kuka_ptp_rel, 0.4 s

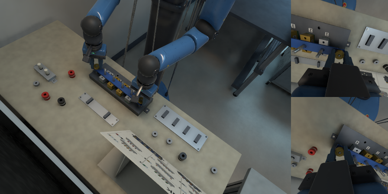R joints -10 -23 114 0 -91 167, 291 -177 879, 0 0 -100, -40 92 0, 28. L joints -24 -8 102 0 -94 -167, 360 91 880, 0 0 -100, 20 98 0, 29. Torso joints 817. Base. Camera 787 203 1588, -53 -12 -84, -41 90 13

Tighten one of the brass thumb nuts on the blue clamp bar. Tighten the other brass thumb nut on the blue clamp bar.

R: PTP_REL {A1 0.09, A2 -0.04, A3 0.20, A4 0.02, A5 -0.15, A6 -0.07}
R: GRIP(43.5)
L: PTP_REL {A1 -0.09, A2 0.04, A3 0.04, A4 -0.02, A5 -0.08, A6 -0.07}
L: GRIP(40.4)
